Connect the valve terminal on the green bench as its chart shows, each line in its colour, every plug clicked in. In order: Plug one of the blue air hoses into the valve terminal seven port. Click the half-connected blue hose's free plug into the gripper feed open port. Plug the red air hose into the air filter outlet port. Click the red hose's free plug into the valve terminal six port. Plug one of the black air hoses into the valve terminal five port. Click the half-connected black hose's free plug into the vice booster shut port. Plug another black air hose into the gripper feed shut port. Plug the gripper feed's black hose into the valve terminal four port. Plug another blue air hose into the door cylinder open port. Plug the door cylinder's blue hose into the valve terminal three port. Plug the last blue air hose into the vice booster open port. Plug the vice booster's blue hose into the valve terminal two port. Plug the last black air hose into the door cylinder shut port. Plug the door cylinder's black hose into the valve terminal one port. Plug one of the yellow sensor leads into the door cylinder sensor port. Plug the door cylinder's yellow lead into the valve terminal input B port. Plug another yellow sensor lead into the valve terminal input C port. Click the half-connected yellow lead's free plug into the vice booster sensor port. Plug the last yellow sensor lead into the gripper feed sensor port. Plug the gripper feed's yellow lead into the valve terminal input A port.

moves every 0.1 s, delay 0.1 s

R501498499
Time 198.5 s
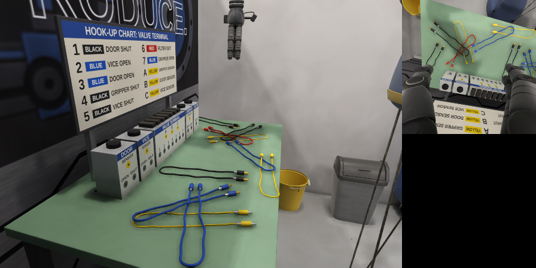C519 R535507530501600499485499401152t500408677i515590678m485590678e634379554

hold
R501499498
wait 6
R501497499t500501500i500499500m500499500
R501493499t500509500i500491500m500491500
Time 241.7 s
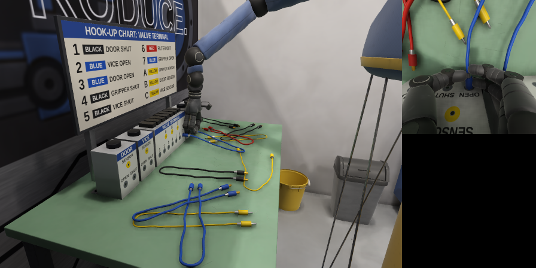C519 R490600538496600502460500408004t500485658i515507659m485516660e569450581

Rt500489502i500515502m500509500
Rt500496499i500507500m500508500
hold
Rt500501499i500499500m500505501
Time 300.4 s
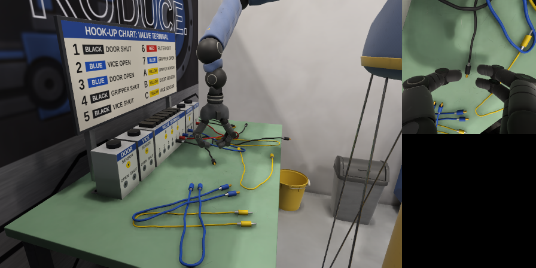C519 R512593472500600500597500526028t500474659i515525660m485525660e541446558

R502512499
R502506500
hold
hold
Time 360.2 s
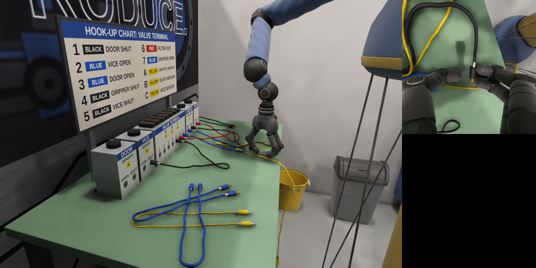C519 R563606485500600500567500426027t500474658i515524660m485524660e576469581

hold
hold
R501491499
R501484499500501500500
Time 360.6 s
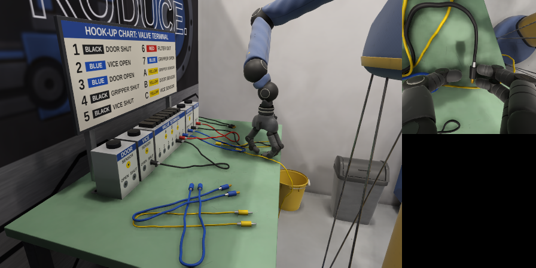C519 R563606485500600500567500426027t500474658i515524660m485524660e576469581

R501482499500505500500
R501483499500512500500
R499484498500524500500
R497486499500534500500e503493503
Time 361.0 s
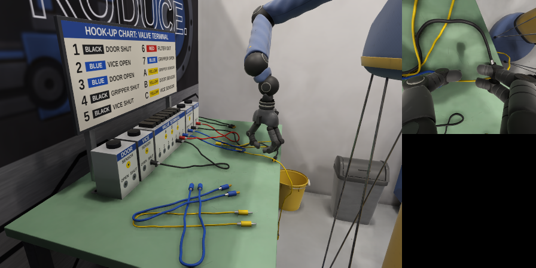C519 R563600485500600500561500420027t500474658i515524660m485524660e577466582

R492491499500540500500e501495502
R489496499500542500500e500499500
R488500499500543500500e499500500
R489500499500544501500
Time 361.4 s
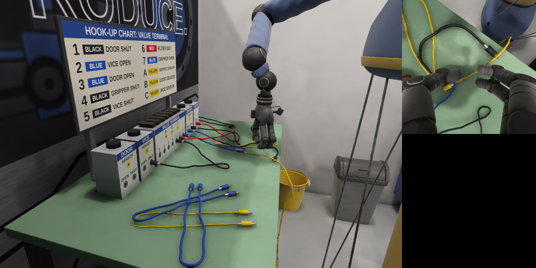C519 R560596485500600500510500401027t500474658i515524660m485524660e577465582

R490500499500543501500
R490501499500540500500
R490501499500530500500e498499499
R491501499500519500500
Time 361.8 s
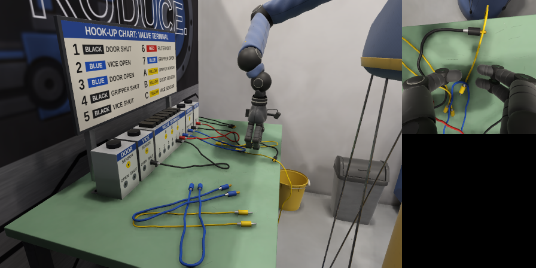C519 R555597485500600500450500413027t500474658i515524660m485524660e576466581

R494499499500510501500
hold
hold
hold
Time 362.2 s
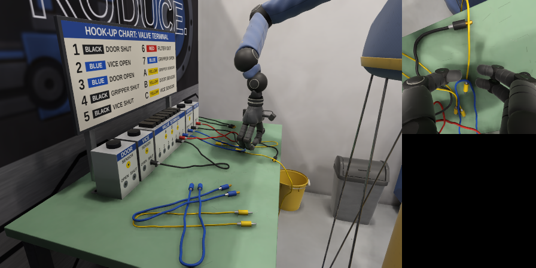C519 R552598485500600500435500424027t500474658i515524660m485524660e575465581

R501499499
hold
hold
hold
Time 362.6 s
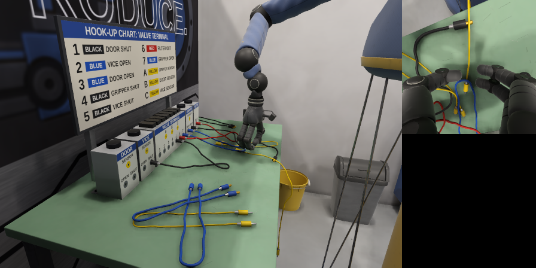C519 R552598485500600500435500424027t500474658i515524660m485524660e575465581

hold
hold
hold
hold
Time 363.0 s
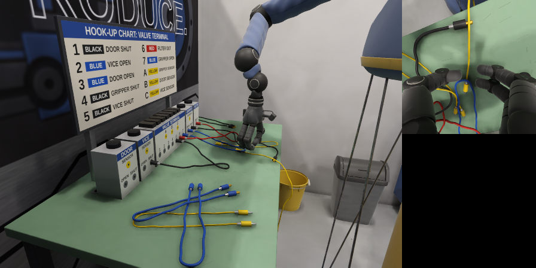C519 R552598485500600500435500424027t500474658i515524660m485524660e575465581

hold
hold
hold
hold
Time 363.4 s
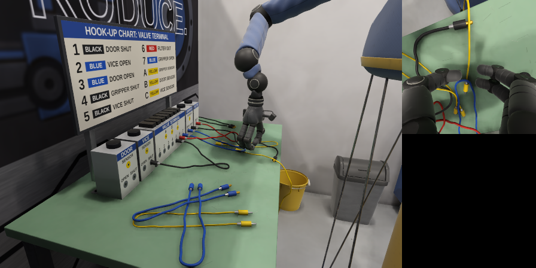C519 R552598485500600500435500424027t500474658i515524660m485524660e575465581

hold
hold
hold
hold
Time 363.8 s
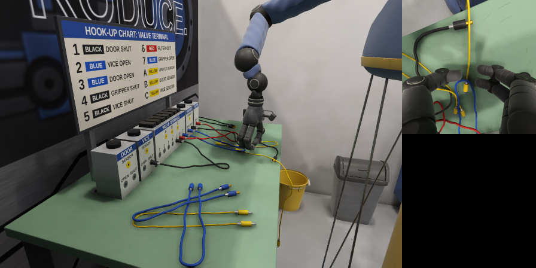C519 R552598485500600500435500424027t500474658i515524660m485524660e575465581

hold
hold
hold
hold
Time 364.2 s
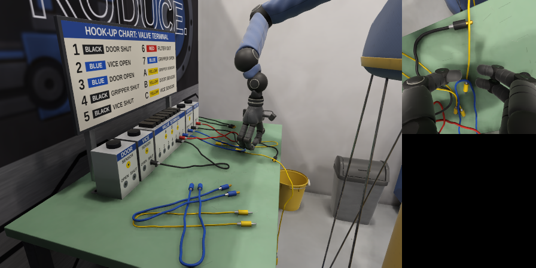C519 R552598485500600500435500424027t500474658i515524660m485524660e575465581

hold
hold
hold
hold
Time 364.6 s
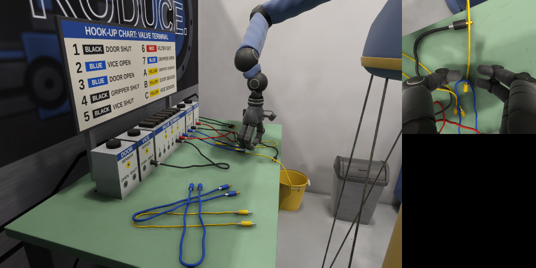C519 R552598485500600500435500424027t500474658i515524660m485524660e575465581

hold
hold
hold
hold
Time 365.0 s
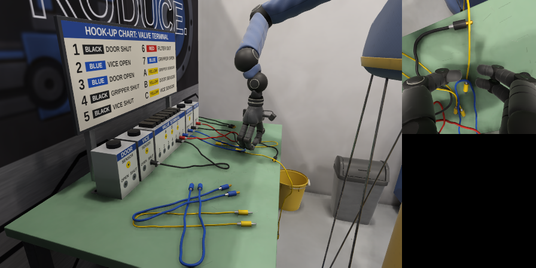C519 R552598485500600500435500424027t500474658i515524660m485524660e575465581

hold
hold
hold
hold
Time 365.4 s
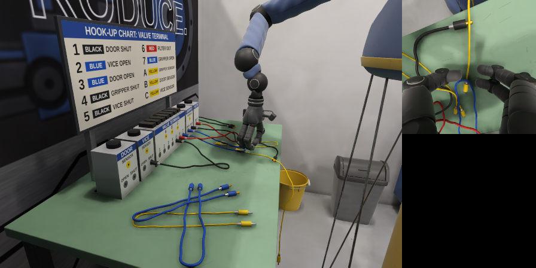C519 R552598485500600500435500424027t500474658i515524660m485524660e575465581

hold
hold
hold
hold
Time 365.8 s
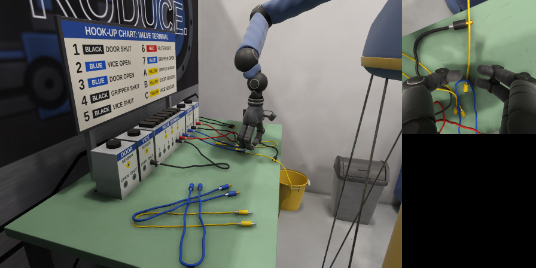C519 R552598485500600500435500424027t500474658i515524660m485524660e575465581

hold
hold
hold
hold
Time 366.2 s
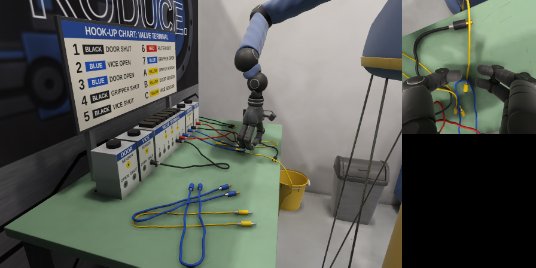C519 R552598485500600500435500424027t500474658i515524660m485524660e575465581

hold
hold
hold
hold
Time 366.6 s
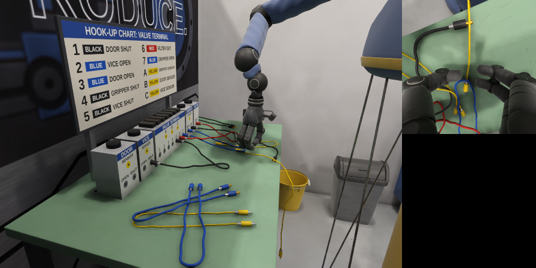C519 R552598485500600500435500424027t500474658i515524660m485524660e575465581

hold
hold
hold
hold
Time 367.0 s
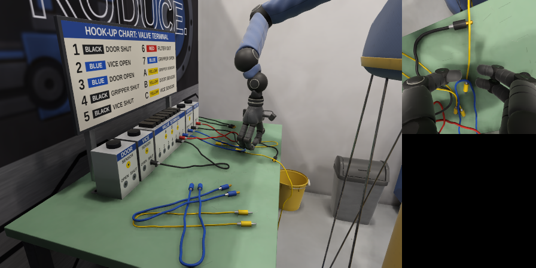C519 R552598485500600500435500424027t500474658i515524660m485524660e575465581

hold
hold
hold
hold
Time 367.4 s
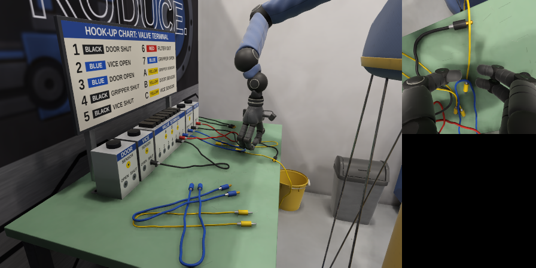C519 R552598485500600500435500424027t500474658i515524660m485524660e575465581

hold
hold
hold
hold
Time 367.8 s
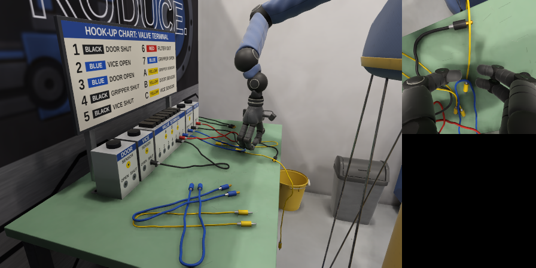C519 R552598485500600500435500424027t500474658i515524660m485524660e575465581

hold
hold
hold
hold
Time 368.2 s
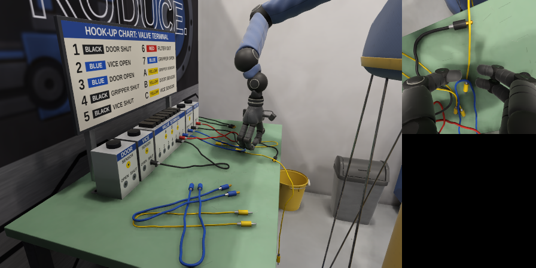C519 R552598485500600500435500424027t500474658i515524660m485524660e575465581

hold
hold
hold
hold
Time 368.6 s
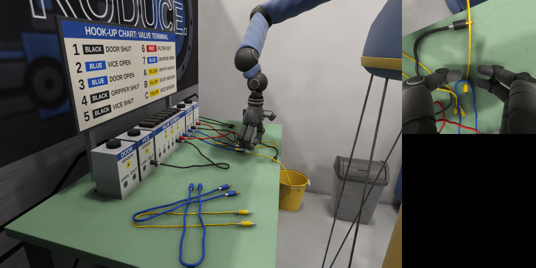C519 R552598485500600500435500424027t500474658i515524660m485524660e575465581

hold
hold
hold
hold
